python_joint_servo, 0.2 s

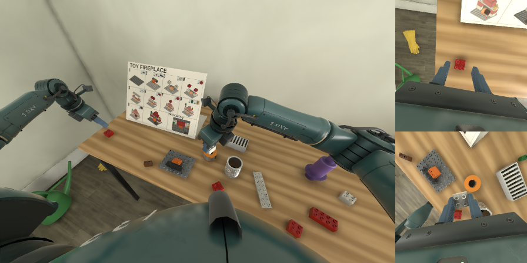R joints 72 20 -73 110 -110 93 33, 409 11 132, 15 19 -97, 78 -63 -1, 31. L joints 46 66 -37 72 -101 79 -26, 516 520 83, 29 -12 -95, -38 -92 0, 51. Torso joints 309. Base. Camera 110 11 499, 70 10 -71, 14 -99 0
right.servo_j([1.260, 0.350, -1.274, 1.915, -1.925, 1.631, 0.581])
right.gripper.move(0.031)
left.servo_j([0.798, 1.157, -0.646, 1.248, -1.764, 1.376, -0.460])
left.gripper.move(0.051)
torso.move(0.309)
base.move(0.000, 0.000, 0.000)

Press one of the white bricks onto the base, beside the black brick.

right.servo_j([1.214, 0.262, -1.344, 1.864, -1.972, 1.543, 0.432])
right.gripper.move(0.000)
